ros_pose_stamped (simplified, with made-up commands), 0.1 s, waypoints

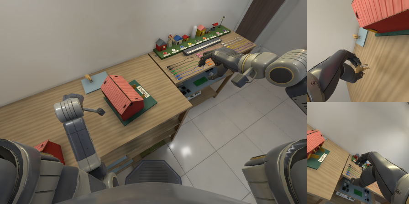R 470 -215 1159, 33 18 -93, 80 46 37, 48, tips 15 15 125, 24 78 126, 6 78 125, -10 40 66, -21 39 60. L 389 382 975, -7 52 -85, -99 -14 -1, 19, tips 16 -30 124, 23 -66 125, 7 -63 125, -10 -42 56, -22 -42 51. Base. Head 0 58. Camera 101 -1 1509, 53 0 -85, 0 -100 0
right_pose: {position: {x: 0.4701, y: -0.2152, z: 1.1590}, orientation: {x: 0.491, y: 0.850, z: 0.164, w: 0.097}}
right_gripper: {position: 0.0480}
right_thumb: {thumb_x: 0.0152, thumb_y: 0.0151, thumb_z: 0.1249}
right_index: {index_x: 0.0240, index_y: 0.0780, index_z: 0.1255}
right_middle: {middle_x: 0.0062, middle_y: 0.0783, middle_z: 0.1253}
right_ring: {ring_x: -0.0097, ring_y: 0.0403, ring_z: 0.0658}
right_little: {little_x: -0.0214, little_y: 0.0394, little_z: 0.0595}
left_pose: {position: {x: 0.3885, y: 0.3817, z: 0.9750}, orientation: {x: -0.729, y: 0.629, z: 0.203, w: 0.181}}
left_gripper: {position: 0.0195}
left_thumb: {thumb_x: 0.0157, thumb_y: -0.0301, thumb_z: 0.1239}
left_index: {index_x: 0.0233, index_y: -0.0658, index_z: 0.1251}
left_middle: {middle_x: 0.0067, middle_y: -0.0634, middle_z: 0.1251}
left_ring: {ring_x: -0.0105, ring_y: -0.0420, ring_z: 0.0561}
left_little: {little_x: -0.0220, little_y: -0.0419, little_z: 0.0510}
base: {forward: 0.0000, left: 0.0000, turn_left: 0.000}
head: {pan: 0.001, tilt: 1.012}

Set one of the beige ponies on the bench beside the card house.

right_pose: {position: {x: 0.4706, y: -0.2151, z: 1.1587}, orientation: {x: 0.491, y: 0.850, z: 0.164, w: 0.097}}
right_gripper: {position: 0.0475}
right_thumb: {thumb_x: 0.0153, thumb_y: 0.0152, thumb_z: 0.1249}
right_index: {index_x: 0.0242, index_y: 0.0780, index_z: 0.1255}
right_ring: {ring_x: -0.0097, ring_y: 0.0404, ring_z: 0.0657}
right_little: {little_x: -0.0210, little_y: 0.0394, little_z: 0.0596}
left_pose: {position: {x: 0.3152, y: 0.3658, z: 0.9507}, orientation: {x: -0.806, y: 0.524, z: 0.232, w: 0.150}}
left_gripper: {position: 0.0055}
left_thumb: {thumb_x: 0.0160, thumb_y: -0.0391, thumb_z: 0.1217}
left_index: {index_x: 0.0227, index_y: -0.0610, index_z: 0.1240}
left_middle: {middle_x: 0.0064, middle_y: -0.0578, middle_z: 0.1230}
left_ring: {ring_x: -0.0098, ring_y: -0.0411, ring_z: 0.0569}
left_little: {little_x: -0.0214, little_y: -0.0413, little_z: 0.0511}
base: {forward: -0.0004, left: 0.0007, turn_left: 0.000}
head: {pan: 0.002, tilt: 1.011}
